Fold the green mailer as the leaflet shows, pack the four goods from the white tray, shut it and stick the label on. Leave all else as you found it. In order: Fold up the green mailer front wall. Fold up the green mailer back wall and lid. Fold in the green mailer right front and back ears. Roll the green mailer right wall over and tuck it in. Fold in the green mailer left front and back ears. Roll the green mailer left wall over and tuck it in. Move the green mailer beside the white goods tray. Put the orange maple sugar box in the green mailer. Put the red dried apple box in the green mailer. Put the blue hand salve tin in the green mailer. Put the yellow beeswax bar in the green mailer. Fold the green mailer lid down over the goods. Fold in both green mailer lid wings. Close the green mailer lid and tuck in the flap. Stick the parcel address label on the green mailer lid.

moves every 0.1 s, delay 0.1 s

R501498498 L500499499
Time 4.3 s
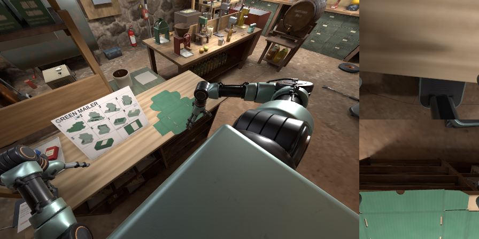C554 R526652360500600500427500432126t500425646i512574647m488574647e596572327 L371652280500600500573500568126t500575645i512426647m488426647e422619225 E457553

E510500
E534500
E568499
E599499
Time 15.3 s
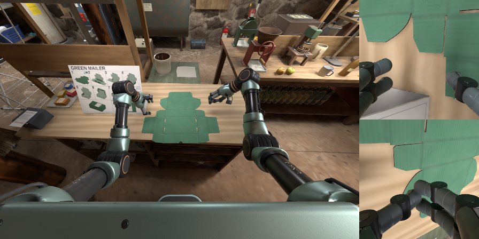C554 R548630381446582520416447489000t500494644i512503646m488503646e572606293 L452639378526590536499538407060t500539646i512462647m488462647e437618283 E500553

R500499499
hold
hold
hold
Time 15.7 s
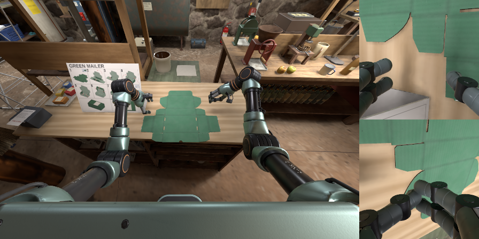C554 R548629381446582520416447489000t500494644i512503646m488503646e572604293 L452637378526589536499538407060t500539646i512462647m488462647e437616283 E500553

R502512500 L502500512
R504524500 L504500526500501500500
R505531500500501500500 L506499534
R504528501 L506500531500501500500
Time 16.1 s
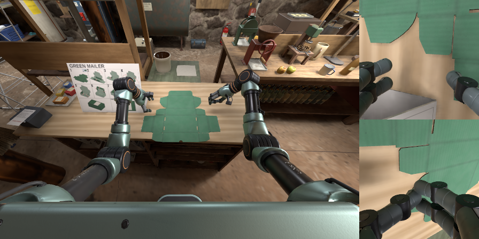C554 R548634381446582520416447489000t500494644i512503646m488503646e573605293 L453638384526590536499537407060t500539646i512462647m488462647e438613288 E500553

R502518499 L503499518
hold
R500499498
L500499498
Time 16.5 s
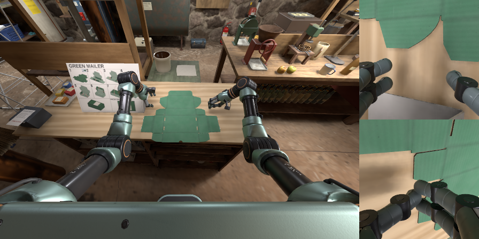C554 R549642381446582520416447489000t500494644i512503646m488503646e573606291 L455638392527590535498537407060t500539646i512462647m488462647e438606294 E500553

hold
R499501499 L500501500
R497510499 L500510498
R496520498 L500520496500499500500
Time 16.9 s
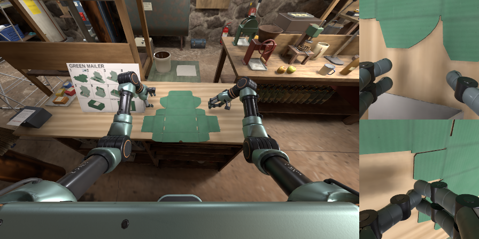C554 R550642381446582520416447489000t500494644i512503646m488503646e573606291 L455638392527590535498537407060t500539646i512462647m488462647e439606294 E500553

R495526498500499501500 L500527494
R494525497 L501525494
R493517493 L504518491
R491510487 L507509488
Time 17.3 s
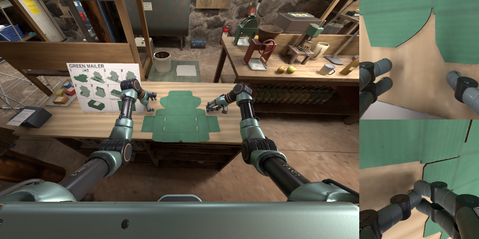C554 R548650381445581520416447489000t500494644i512503646m488503646e571608290 L455647391526590535499537407060t500539646i512462647m488462647e439609291 E500553

R492506485t500505498i500495497m500495497 L504506486
R494506486t500502499i500495498m500495498 L501505487t500506501
R496506491i500495499 L499504492t500508501
Rt500501500 L499504496t500510501
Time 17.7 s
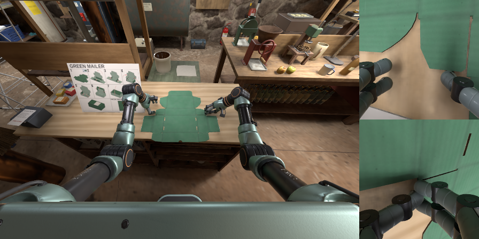C554 R545653378445581521416447488000t500496643i512503645m488502646e570612287 L457650387526589536499538407054t500533645i512462647m488462647e440613288 E500553

L499504497t500511501
Rm500496499 Lt500512501
Lt500513501 B499500500
Lt500514502 B491502497
Lt500515502 B476505491
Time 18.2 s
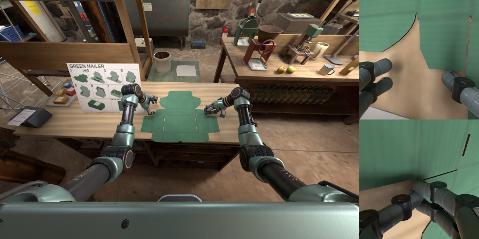C554 R545653377445581521416446488000t500496644i512502646m488502646e570612286 L456649386526589536499538407055t500534644i512462647m488462647e440613287 E500553

Lt500516502 B461509486
Lt500519502 B452511483
Lt500519501 B452511483
Lt500518500 B459509485
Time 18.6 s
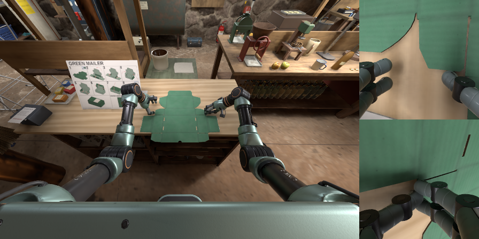C554 R544653376445581520417446488000t500496644i512503646m488502647e570612281 L456649385526590536498537407055t500534645i512462647m488462647e439614283 E500553

B474506490
hold
Lt500511500
Lt500509500
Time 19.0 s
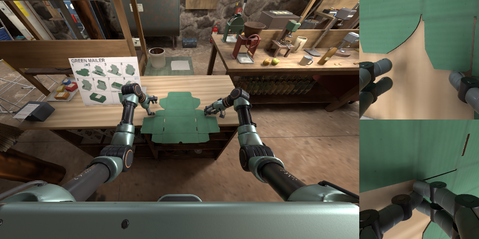C553 R545653378445581521416447488000t500495644i512502646m488502646e570612289 L456649388526589536498538408064t500543645i512462647m488462647e440613290 E500553

R500506501499500499500 Lt500506501
Lt500503501
Lt500502501
Lt500501501
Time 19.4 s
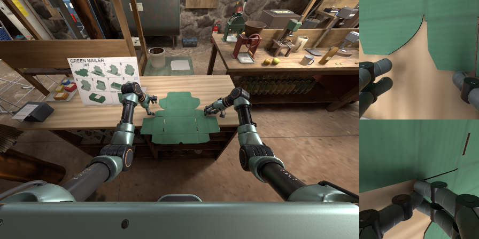C554 R544653377445581520416447488000t500496644i512503646m488502647e570612288 L456648387526590535498536407067t500546645i512462647m488462647e440613289 E500553

Lt500500501
Lt500499502
Lt500498501
R499500501500500500500 L500500501500500500500t500497501
R495488499499500500500 L502486497500501499500t500496501
R488473496498500500500 L505468491502501497500
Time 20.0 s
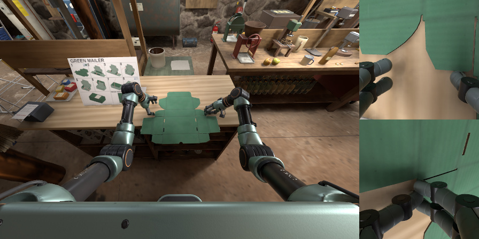C554 R544653377445581520416447488000t500496644i512502646m488502647e570612287 L456649386526591533498535406064t500543646i512462647m488462647e440612290 E500553

R474471489496499501500t500502499i500499499m500499499 L511467474504503493500t500497500
R462482483494499501500 L516481457505505489500t500498499
R454493481492499501500t500503499m500498499 L519495449505506487500
R453497483492499501500t500505498i500496498m500496498 L521499450505506487500
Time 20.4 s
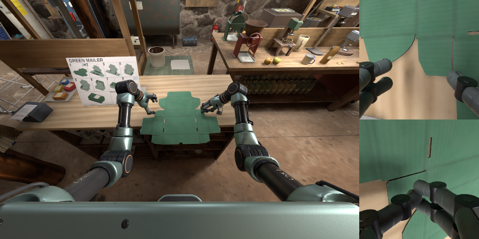C554 R537645373445582515417445491000t500495644i512502646m488502646e564613285 L459639378533588535497538407061t500540647i512462647m488462647e439618280 E500553

R454498484492499501500t500506497i500495497m500495497 L522500452505506487500
R455499484492499501500t500505498i500496498m500496498 L522500451505507486500
R461507485493499501500t500499500i500499500m500500499 L522500449505507486500
R468518487495499501500t500500501 L522500449505507486500
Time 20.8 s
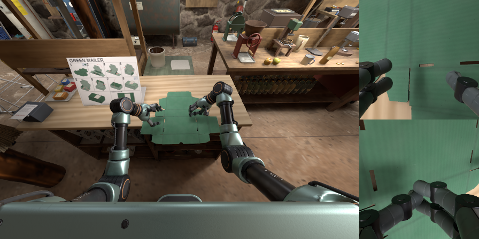C554 R515644366443582504418443497000t500496644i512502646m488502646e551613286 L470638356553576538498546411060t500539646i512462647m488462647e438628261 E500553

R482520492497500501500t500501500 L522500451504507487500
R493515497t500501500i500499499m500499500 L523500451504507487500
R500511500500500500500 L524505453504506487500
R501510499 L525511456504506488500
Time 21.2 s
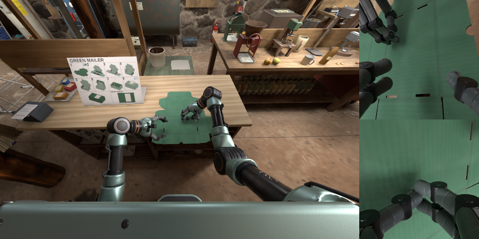C554 R507651363442582499418442499000t500495645i512503647m488503646e545613285 L479638335570562537499552415060t500539646i512462647m488462647e437632240 E500553

R501506499t500500499i500499500 L524525471503504492500
Rt500501499i500497498m500497498 L522538490
Rt500512493i500487493m500487493 L518536515500501499500
Rt500513493m500486493 L512522533
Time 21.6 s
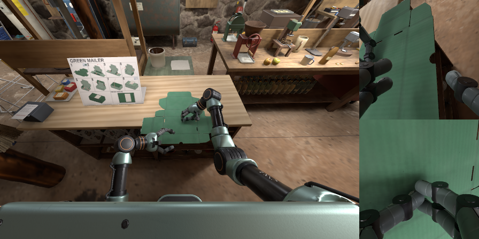C554 R507653364442582500418442499000t500497643i512504646m488504646e546614285 L489647324578551535501556417060t500539646i512462647m488462647e445631225 E500553

Rt500511493m500488494 L506508531
Rt500505498i500491497m500491497 L502502513
Rt500501500i500494499m500494499
Rt500499501i500496499m500496499
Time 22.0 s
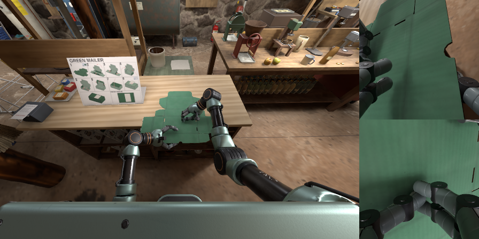C554 R507653363442582500418442499000t500498642i512502645m488502645e546613284 L492653333579551534500556417061t500541646i512462647m488462647e448632234 E500553

Lt500498500
R501505498i500498499m500498499
R501508498t500501500i500497498m500497498
R501510498t500501500i500494498m500494498 Lt500498500
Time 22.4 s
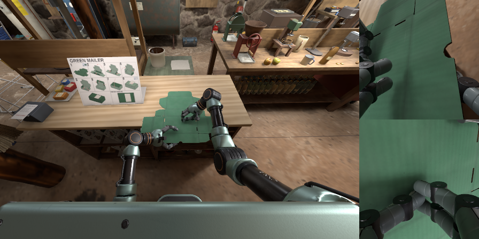C554 R506653364442582500419442499000t500498643i512503646m488502647e546614285 L492653333579551535500556417061t500540646i512462647m488462647e448632234 E500553

R500512498t500499501i500494498m500494498
R500512498
hold
Lt500498500
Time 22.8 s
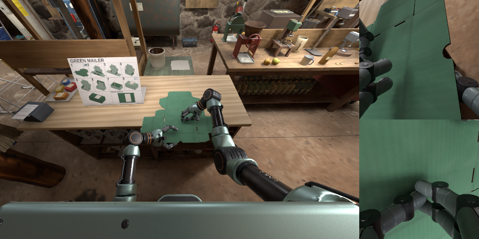C554 R506653365441581500419441498000t500499642i512504646m488504647e546613286 L492653334579551535500556417060t500539646i512462647m488462647e448632235 E500553

hold
L500499501t500498499
R500514498 L501490501501499500500
L502479502
R500515498 L502472506501499499500
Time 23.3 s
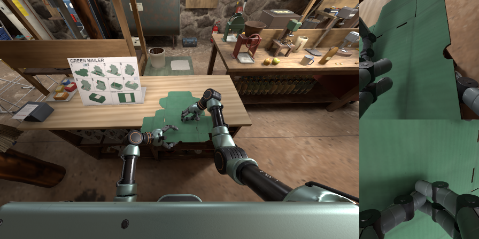C554 R507653365441581500419441498000t500499642i512504646m488504647e546613286 L493651334578551536501557418060t500539645i512462647m488462647e448632235 E500553

L501470513501500499500
L500474519500500500500
L500479524t500496500
L500487529498499501500t500494500
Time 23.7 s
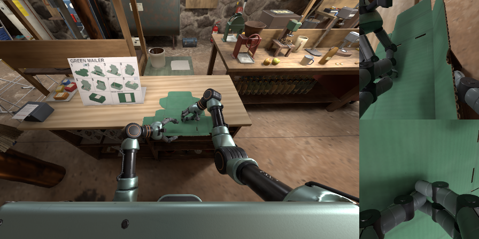C554 R507653365441581500419441498000t500499642i512504646m488504647e546613286 L493640339578550537501558418064t500543645i512462647m488462647e450631240 E500553

L499494533497499500500t500493500
L499503532492500500500t500492500
L499512531486500500500t500491500
L498519528482500500500
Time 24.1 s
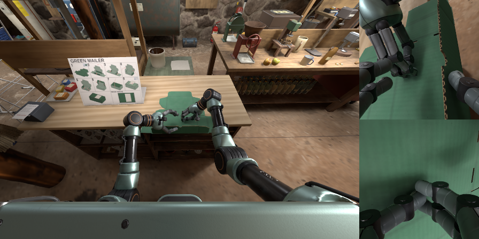C554 R507653365441581500419441498000t500499642i512504646m488504647e546613287 L493638351578553532501551414062t500541646i512462647m488462647e448630254 E500553

L498523524483499500500
L498518515489499500500t500494500
L498512508
hold
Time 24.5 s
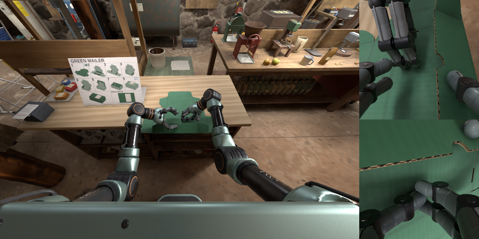C554 R507653365441581501419441498000t500499642i512504646m488504647e546613287 L493643358579557521501533406061t500540646i512462647m488462647e445626268 E500553

R500516498 L499510505t500492500
Li500503500m500503500
R500517498 L499503502506500502500t500494500i500505500m500505500
L499495498511501502500i500505500m500505500
L499487494514501501500t500495500i500504500m500504500
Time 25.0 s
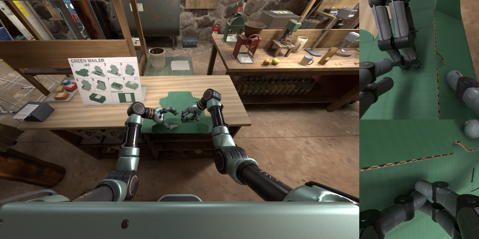C554 R507653366441581501419441498000t500499642i512504646m488504647e546613287 L493643358579558521501534406059t500540646i512464647m488464647e445626268 E500553

R500516498 L499481492514500500500
R499505498 L500476492512500500500t500498500i500501500m500501500
R500491497 L500474495509500500500t500494499i500505499m500505499
R503485488501500498500 L497480501501496497500t500493499i500505499m500505499
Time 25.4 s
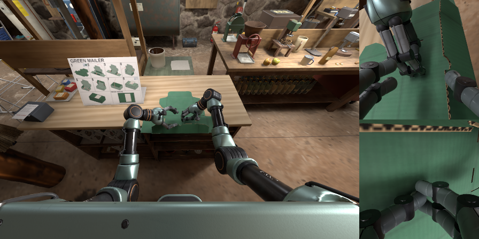C554 R507653365441581500419441498000t500499642i512504647m488504647e546613286 L493635354579554531500550413053t500538646i512468647m488467647e447628261 E500553

R508484476505500499500t500500501i500498499m500498499 L493490505494492493500t500493499i500505499m500505499
R511490465506500499500t500501500 L489496507490489491500t500499500i500497500m500497500
R512496464506501500500 L489498508489489490500t500502500
R511504471506501500500 L489499510488489490500
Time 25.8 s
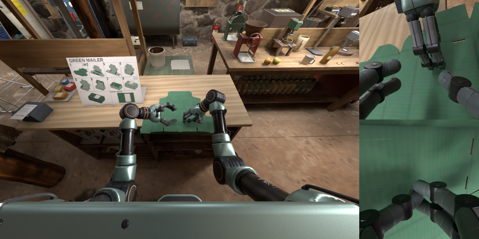C554 R509648355443582504418443496000t500496644i512502646m488502647e545620275 L490629355579549536512545411042t500531645i512472646m488472646e444628259 E500553

R509511478504500499500t500502499m500498498 L490500511488488490500
R505510487502500499500 L490500512488488490500
Rt500499500i500500499m500500499 L490500511488488490500
Ri500499499 L490498511488488490500
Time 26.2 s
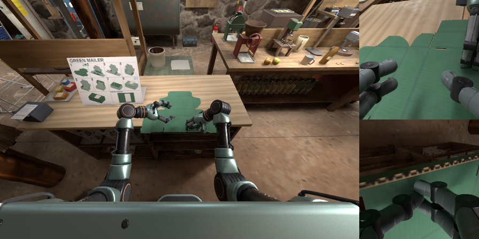C554 R513651346444582510417444494000t500496644i512503647m488503646e545625264 L487629359580545540530528409048t500533645i512468646m488468646e439628261 E500553

R500499499t500499500m500498499 L490498510489488490500
Rm500499499 L490499510489489490500
L490499510488489490500
Rm500499500 L490498510488488490500
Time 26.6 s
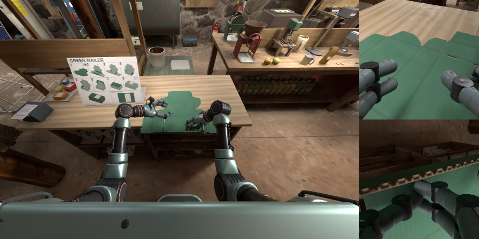C554 R513651346444582510417444494000t500496644i512503646m488503646e545626264 L482629365579541547550504413048t500533645i512468646m488468646e435628261 E500553

L490498510489488490500
L490498510489489490500
L490498511488489491500
L490498511488488490500
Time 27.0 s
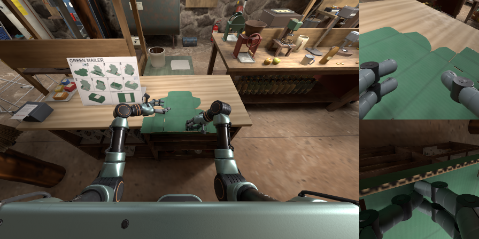C554 R513651346444582510417444494000t500496644i512503646m488503646e545626264 L477628370576538553562482424048t500533645i512468646m488468646e432627262 E500553

L491498510488488490500
L491498510489488490500
L490498510489488491500
L490498510488488491500
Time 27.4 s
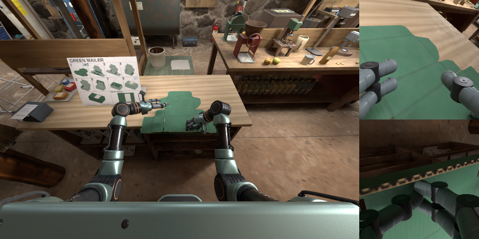C554 R513651346444582510417444494000t500496644i512503646m488503646e545626264 L473627375572537559569460440048t500533645i512468646m488468646e431626264 E500553

Rt500499500 L490498510488489490500
L490498511488488490500
Ri500499499 L490498511489488490500
L490500514489489490500
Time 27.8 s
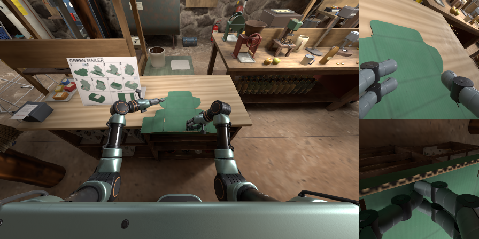C554 R513651346444582510417444494000t500495643i512503646m488503646e545626264 L469627380567538564571441461048t500533645i512468646m488468646e429626266 E500553

L488505518488489491500
L487515526490491493500
L486526533494493495500
L486533536497496497500
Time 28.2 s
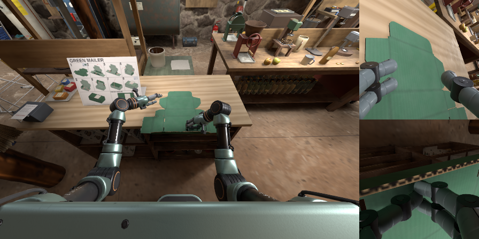C554 R513651346444582510417444494000t500495643i512503646m488503646e545626264 L465629387563540567567429480048t500533645i512468646m488468646e428623271 E500553

L487534535
L491525525
L496511511
hold
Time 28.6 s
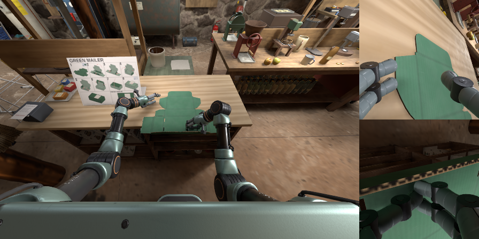C554 R513651346444582510417444494000t500495643i512503646m488503646e545626263 L459643402562541568565425486048t500533645i512468646m488468646e428616283 E500553

Ri500500501 L501498498
Ri500500501
Ri500499500
Ri500500499
